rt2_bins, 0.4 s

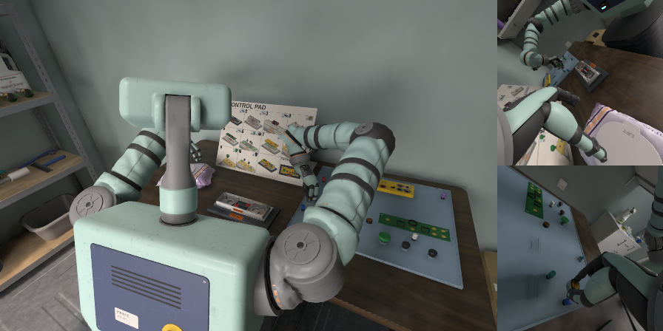R 530 -180 811, -1 -1 -100, -82 -57 1, 8, tips 13 25 104, 14 53 105, 5 37 54. L 583 306 879, 0 0 -100, 13 99 0, 81, tips 13 10 103, 18 -89 104, 3 -90 105. Base. Camera -127 -263 1342, 78 34 -52, 35 -93 -9

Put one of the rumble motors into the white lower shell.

0 99 205 132 127 130 140 255 128 128 128 128 128 128 128 128 127 128 128 128 128 128 128 0 128 128 128 128 128 128 128 128 128 128 128 128
